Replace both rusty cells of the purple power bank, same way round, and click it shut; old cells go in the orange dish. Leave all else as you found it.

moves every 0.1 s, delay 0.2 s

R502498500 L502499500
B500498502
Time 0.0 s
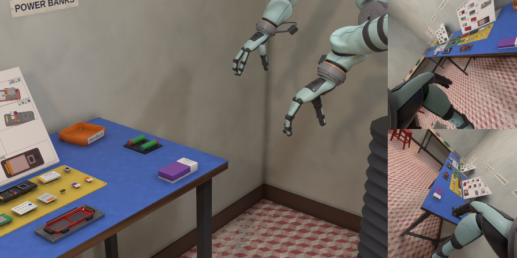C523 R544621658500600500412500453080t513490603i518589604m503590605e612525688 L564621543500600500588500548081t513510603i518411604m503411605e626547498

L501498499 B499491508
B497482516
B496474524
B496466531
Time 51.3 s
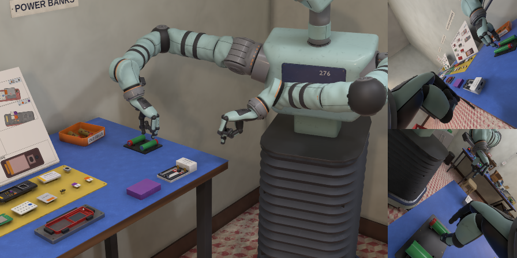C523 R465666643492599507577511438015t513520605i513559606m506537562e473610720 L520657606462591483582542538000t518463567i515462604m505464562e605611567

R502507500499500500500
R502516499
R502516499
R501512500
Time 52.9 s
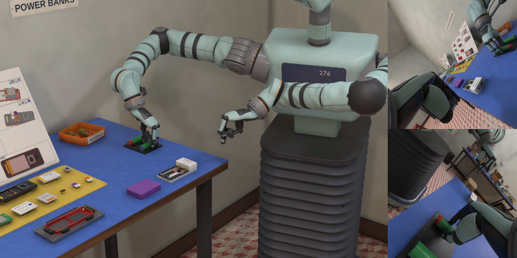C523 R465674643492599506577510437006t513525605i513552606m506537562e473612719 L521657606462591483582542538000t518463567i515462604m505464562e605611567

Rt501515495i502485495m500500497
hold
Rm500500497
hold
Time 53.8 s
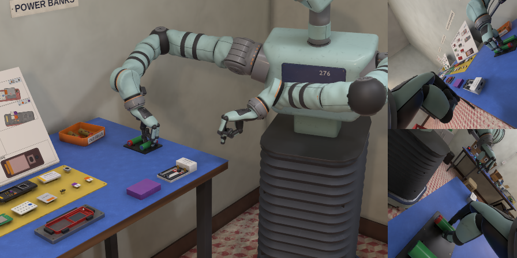C523 R465672642492599506577510437005t512526604i514551606m506537554e473611719 L520657606462591483582542538000t518463567i515462604m505464562e605611567

R506480490499500499500
R510482479498500498500
R515487468497501496500
R519493460496501495500
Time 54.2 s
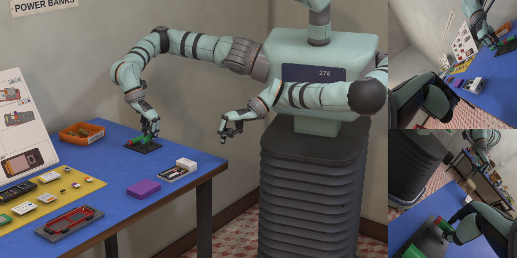C523 R467666639493600505577509437006t512526604i514551606m506538553e471610717 L521657606462591483582542538000t518463567i515462604m505464562e605611567

R520497457495501495500t503515496
R521498457495501495500
R521499458495501495500
R519500458495501496500e505455442
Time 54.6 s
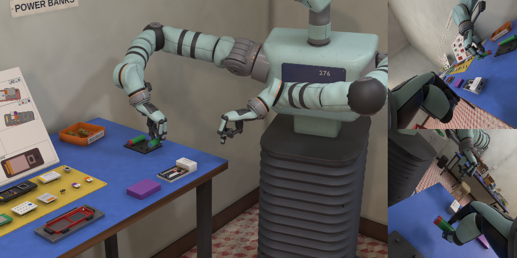C523 R476664618502600500577499436006t512526605i514551606m506538553e467600701 L520657606462591483582542538000t518463567i515462604m505464562e605611567

R517502459495502497500e507471446
R518505463495501496500e505489454
R514504471495501496500e504496467
R510503480496501497500e502502477
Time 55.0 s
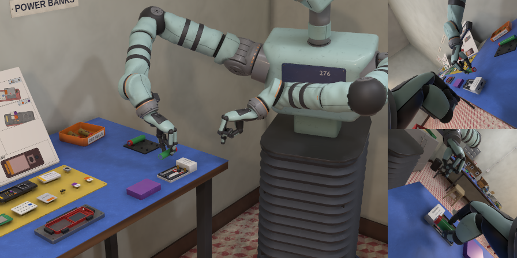C523 R483665602507600495575492435006t513526605i514551606m506538553e470586678 L521657606462591483582542538000t518463567i515462604m505464562e605611568

R506500490
hold
hold
hold
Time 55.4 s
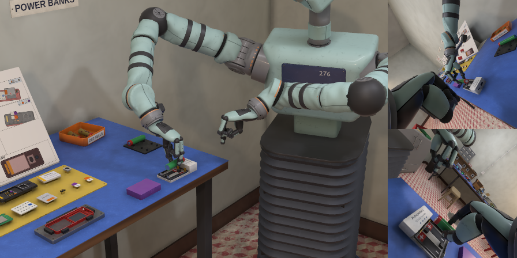C523 R487667594510599491575486435006t513526605i514551606m506538553e471586672 L520657606462591483582542538000t518463567i515462604m505464562e605611567

R502502501495503504500t503515495
R504506502492506507500
R504508502493505506500
R502508502496502504500
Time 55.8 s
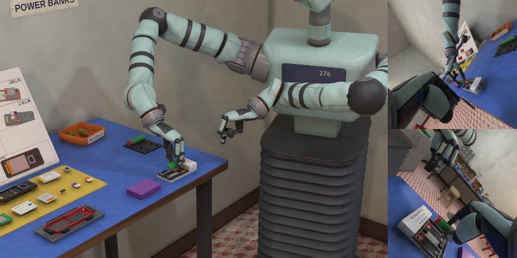C523 R487668594506599486573486433006t513526605i514551606m506538553e470587675 L520657606462591483582542538000t518463567i515462604m505464562e605611567

R502504502
R503500502500500500500
R502501501504500496500
R501503500507500493500
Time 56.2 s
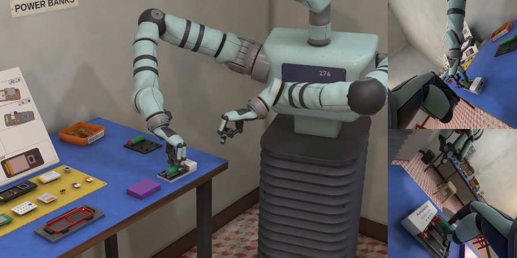C523 R488672595501598481571486432006t514526605i514551606m506538553e469588676 L520657606462591483582542538000t518463567i515462604m505464562e605611567

R500504500505500495500
R501504500502500499500
hold
R501499501t502511497i501489496
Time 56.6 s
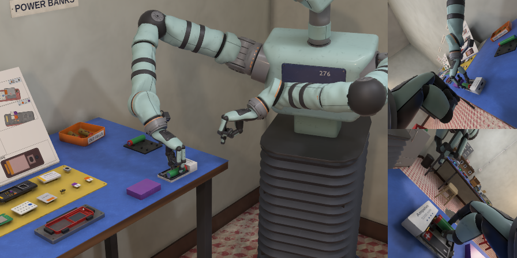C523 R488674595508599488571486431006t514526605i514551606m506538553e470589671 L520657606462591483582542538000t518463567i515462604m505464562e605611567

Rt501504499i500496499
Rt500499500i500501500
Rt500499500i500501500
Rt500498500i500502500
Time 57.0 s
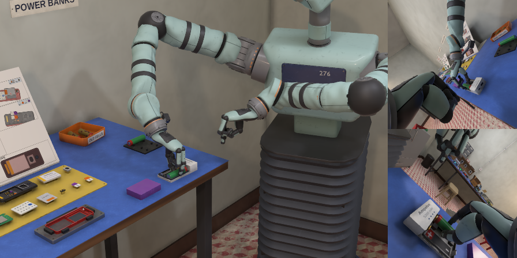C523 R488674595508599488571486430009t514524605i514553606m506538553e470589671 L520657606462591483582542538000t518463567i515462604m505464562e605611567

Rt500498500i500502500
Rt500497500i500503500
Rt500499500
Rm500499502
Ri499500500m500499505
Rt499501500m500498506
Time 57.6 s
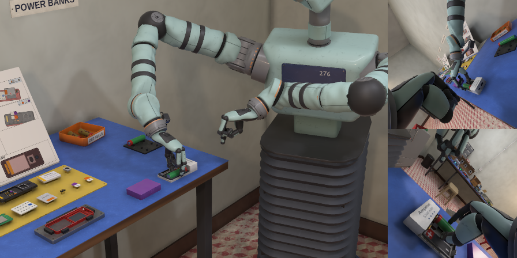C523 R488675595508599488570486430012t513522605i514556606m506538553e470589671 L520657606462591483582542538000t518463567i515462604m505464562e605611567

Ri499499499m499499506
Rm499500502
R501496501m500500502
R501486501m500500502
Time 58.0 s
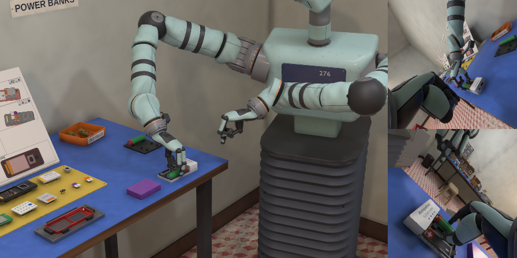C523 R488674595508599488571486430010t513523605i513555605m505536560e470589671 L520657606462591483582542538000t518463567i515462604m505464562e605611567

R501476503500499500500t500498499i500503500m500500502
R497475509501490501500t500497499m500500502
R493479516501481501500t500497500
R488486522501473501500
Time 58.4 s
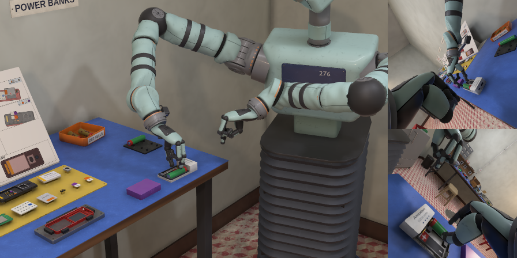C523 R487667596508599489575487435012t513522604i513557605m505536562e470586675 L521657606462591483582542538000t518463567i515462604m505464562e605611567

R486492526502467502500
R486494528502465503500
R486495528502465503500
R486496528502465503500
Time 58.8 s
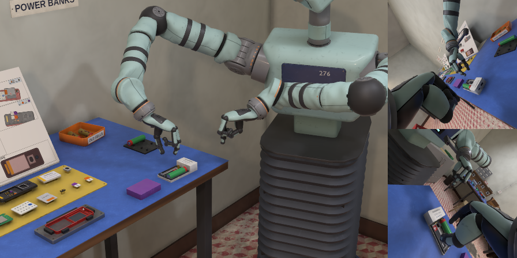C523 R480663607509599494596490475015t513520605i513558605m505536562e471586674 L520657606462591483582542538000t518463567i515462604m505464562e605611567

R487497527501465503500e503499486
R487498526501465502500e502501488
R487498526501465503500e503498489
R488499526500465503500
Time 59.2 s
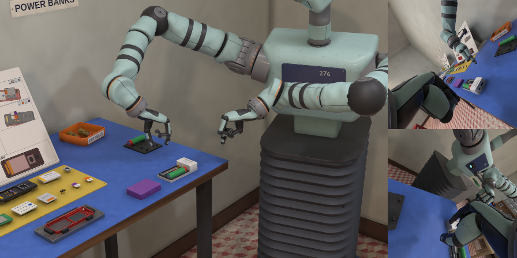C523 R473662619506600499596494528015t513520605i513558605m505536562e472585670 L521657606462591483582542538000t518463567i515462604m505464562e605611567

R489499525500465503500
R490499524500465503500
R489500523499465502500
R489500523499464502500
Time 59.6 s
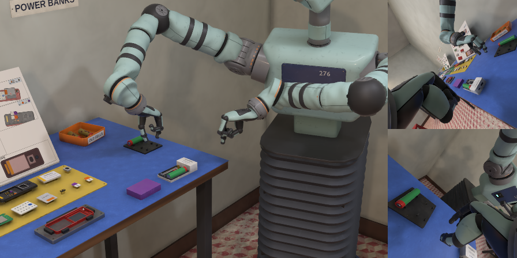C523 R467663630502600499569499572015t513520605i513558605m505536562e473582670 L520657606462591483582542538000t518463567i515462604m505464562e605611567

R490500523499464502500
R491501521498465502500
R491501521498465501500e497502521
R491501520498465501500
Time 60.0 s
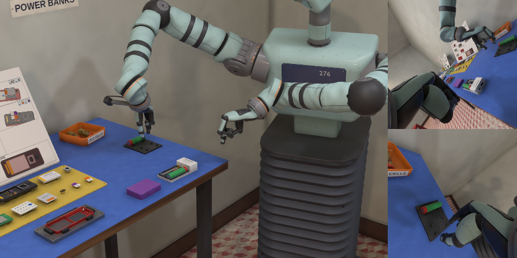C523 R462664639501600497522503597015t513520605i513558605m505536562e473580677 L520657606462591483582542538000t518463567i515462604m505464562e605611567

R491501519498465501500
R492501517498465500500e501502526
R493501515498465500500e510486517
R495500514499465500500
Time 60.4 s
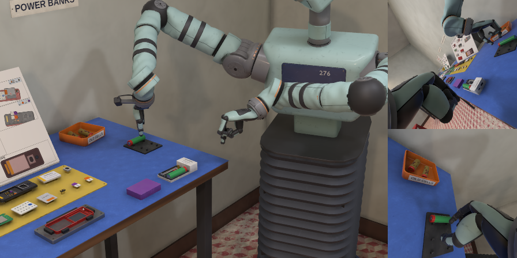C523 R457665646504600493469507595015t513520605i513558605m505536562e472583690 L520657606462591483582542538000t518463567i515462604m505464562e605611567

R497500513499468500500
R497499510498474499500
R498499507499482499500
R499499504499491500500
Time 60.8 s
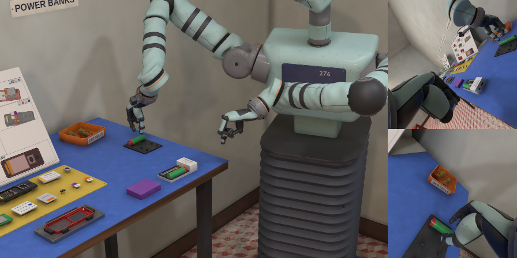C523 R455666651508599493429510570015t513520605i513558605m505536562e480572694 L521657606462591483582542538000t518463567i515462604m505464562e605611567

hold
hold
hold
R501507500500499501500
R500515500
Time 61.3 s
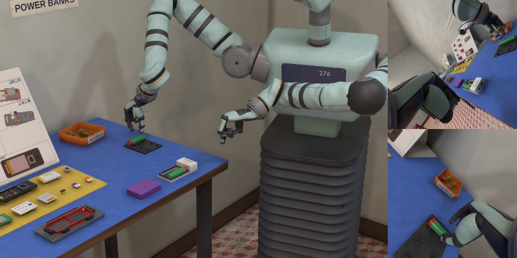C523 R454666652509599493424511564015t513520605i513558605m505536562e481570694 L520657606462591483582542538000t518463567i515462604m505464562e605611567

R500516500
R501513500
R501507501
hold
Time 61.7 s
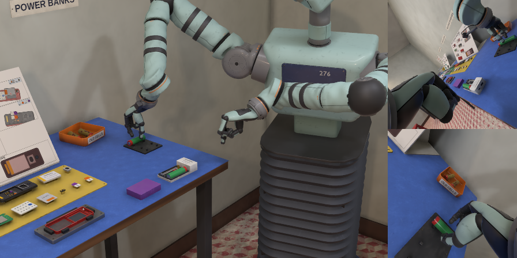C523 R454674652508599493423511563015t513520605i513558605m505536562e476576693 L520657606462591483582542538000t518463567i515462604m505464562e605611567

hold
Rt500504500i500498500
Rt500507500i500496500
hold
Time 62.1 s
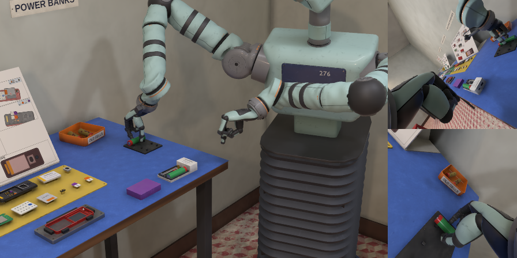C523 R454674652508599493423510563014t513520605i513558605m505536562e476577693 L521657606462591483582542538000t518463567i515462604m505464562e605611567

Rt500505500i500496500
Ri500496500
Rt500500499i500496500
Rt500505498i500496499
Rt501511497i501492497m500500498
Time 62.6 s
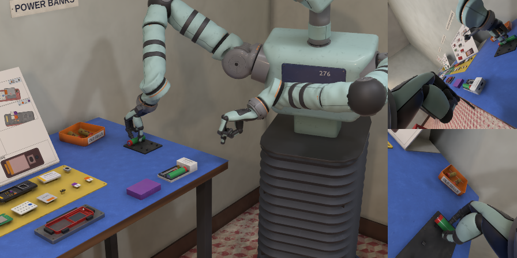C523 R454674652508599493423510563007t513526605i513554606m505536562e476576693 L520657606462591483582542538000t518463567i515462604m505464562e605611567

Rt502516495i502488495m500500497
Rt501514496i502488496
Rm500500497
Rm500500497
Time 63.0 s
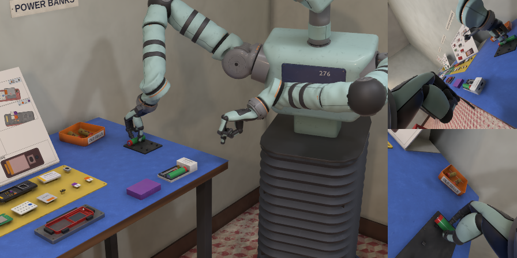C523 R454674652508599493423510563005t513527604i513553605m505536560e476577693 L520657606462591483582542538000t518463567i515462604m505464562e605611567

hold
R501497501m500500497
R501494501
R502490501
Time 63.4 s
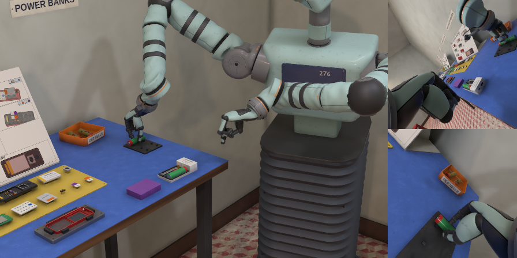C523 R454674652508599493423510563005t513527604i513553605m506536557e476576693 L520657606462591483582542538000t518463567i515462604m505464562e605611567

R502484501m500500498
R502479500501502500500
R503480497501511500500
R504485495500521500500m500501499
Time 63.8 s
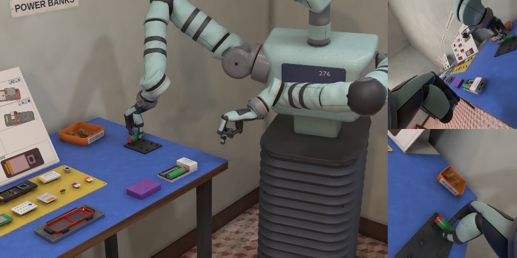C523 R454668652508599494424510564004t512527604i513553605m506536554e480572694 L520657606462591483582542538000t518463567i515462604m505464562e605611567

R505491493500528500500
R506495491501532500500e479528495
R507497489501533500500
R508497489501533500500e483528491
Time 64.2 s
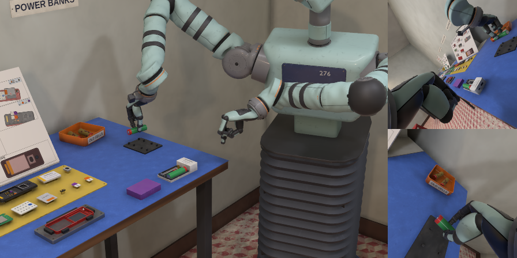C523 R456664649505600492449510586005t512527604i513553605m506537553e475578692 L521657606462591483582542538000t518463567i515462604m505464562e605611567

R509496488501534500500e494508480
R510496486500534501500
R511496483500533501500
R511497482500533500500
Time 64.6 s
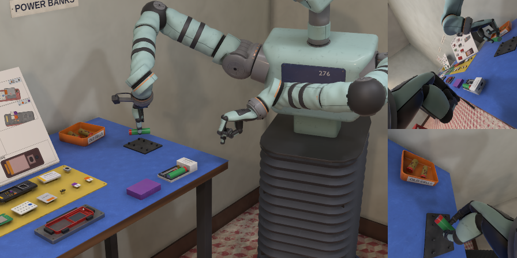C523 R459663642500600492506508600005t512527604i513553605m506537553e471583685 L520657606462591483582542538000t518463567i515462604m505464562e605611567

R511497482500533499500
R511497481500533499500
R512497480499533500500
R512498479499533500500
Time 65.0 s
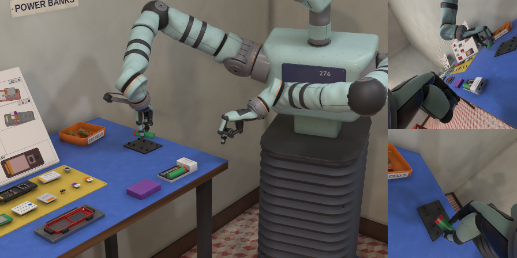C523 R463663635497600495549506587005t512527604i513553605m506537553e472583676 L520657606462591483582542538000t518463567i515462604m505464562e605611567

R512498479500534500500
R513498478500534500500
R513499477499533500500
R513500477499533500500
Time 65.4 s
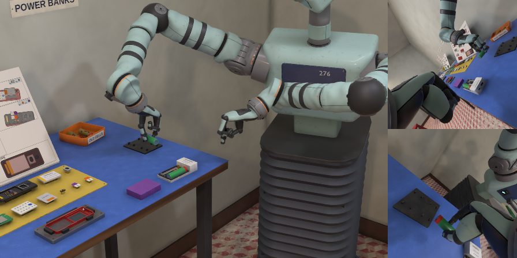C523 R468663626495600498586506551005t512527604i513553605m506537553e472584673 L520657606462591483582542538000t518463567i515462604m505464562e605611567

R514501475499534500500e497506501
R515501474498534500500e498504502
R515501474498534500500e499502501
R515502474499534500500
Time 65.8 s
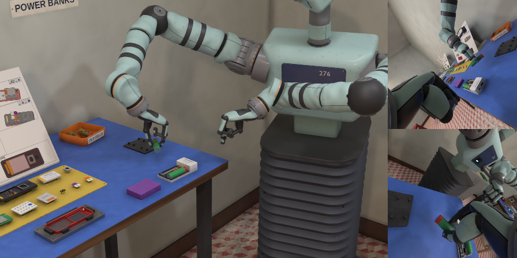C523 R474664615495600501600505501005t512527604i513553605m506537553e471586673 L520657606462591483582542538000t518463567i515462604m505464562e605611567

R514502475498533500500
R513502477498531500500
R511501482498525500500
R508500487498518500500
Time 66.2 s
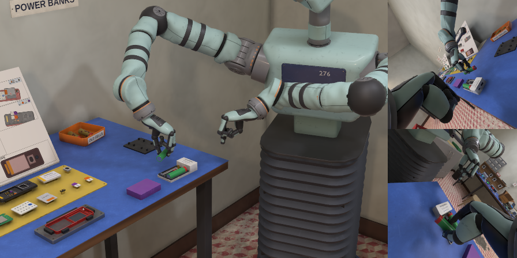C523 R481666602497600503585504447005t512527604i513553605m506537553e471585673 L520657606462591483582542538000t518463567i515462604m505464562e605611567

R505499493498510500500
hold
hold
R502503503496501504500
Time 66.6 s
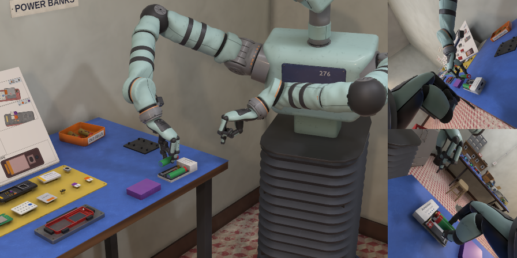C523 R483667599498600502574503433005t512527604i513553605m506537553e471584673 L520657606462591483582542538000t518463567i515462604m505464562e605611567

R503508504493502507500
R504508504494501506500
R503508503497500503500
R503504502
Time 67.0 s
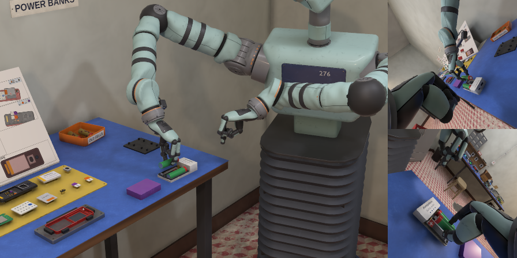C523 R483669599492600496573503432005t512527604i513553605m506537553e471585676 L520657606462591483582542538000t518463567i515462604m505464562e605611567

R503501503
R501501502504500497500
R500502500508500493500
R501504499t503513496m500501499
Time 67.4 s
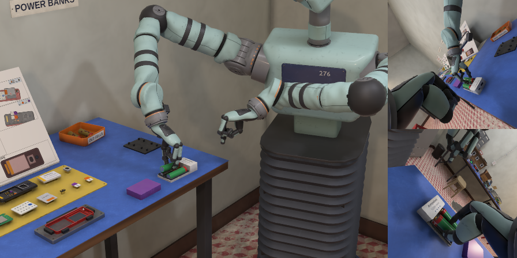C523 R483672600491599495573503432005t512527604i513553605m506537553e471585675 L520657606462591483582542538000t518463567i515462604m505464562e605611567

R501504499
R501501501500500500500
Rt501510497i501491497
Rt500503499i500497499
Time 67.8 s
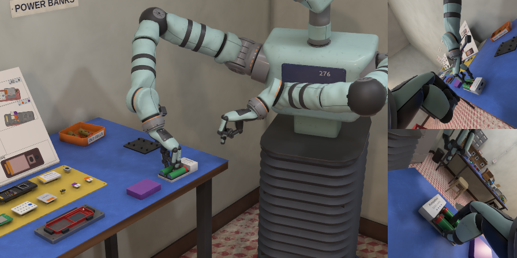C523 R483674600497600502573503432005t513527604i513553605m506538552e471586672 L520657606462591483582542538000t518463567i515462604m505464562e605611567

Rt500499500i500501500
Rt500499500i500501500
Rt500499500i500502500
hold
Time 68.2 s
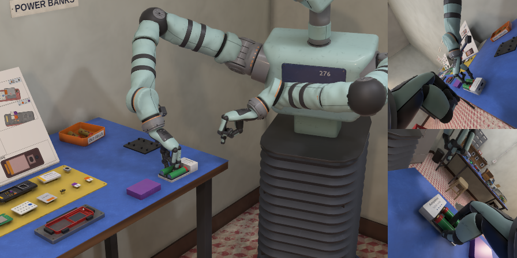C523 R483674600497600502573503432007t513526604i513554605m506538552e471586672 L520657606462591483582542538000t518463567i515462604m505464562e605611567

hold
hold
hold
R501494500
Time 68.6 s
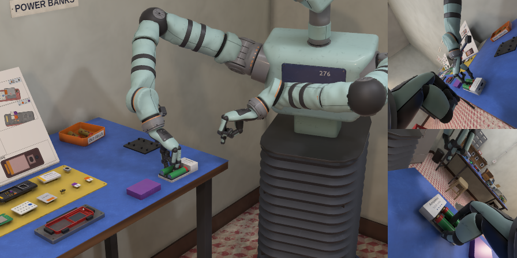C523 R483674600497600502573503432008t513525604i513554605m506538552e471586672 L520657606462591483582542538000t518463567i515462604m505464562e605611567

R501489500
R502484501
R501480500t500498500m500499503
R494482490498499502500i500499500m500499505e501499497
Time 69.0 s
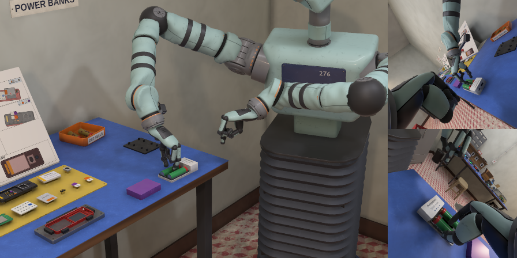C523 R483669600497600502573503432008t513525604i513555605m506538552e471585673 L520657606462591483582542538000t518463567i515462604m505464562e605611567

R487487478496499503500
R482494469494498504500m500498504
R479499464493497505500i500500501m500498504
R479501464492498505500
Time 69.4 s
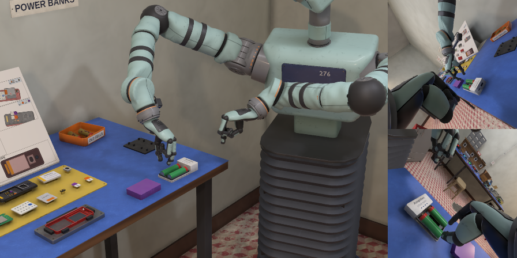C523 R478666591493600496575503434009t513524604i513555605m506537557e472585668 L520657606462591483582542538000t518463567i515462604m505464562e605611567

R481501467491498505500
R485501475493498505500i500500499m500501501
R490500483495498504500m500501501
R496499491
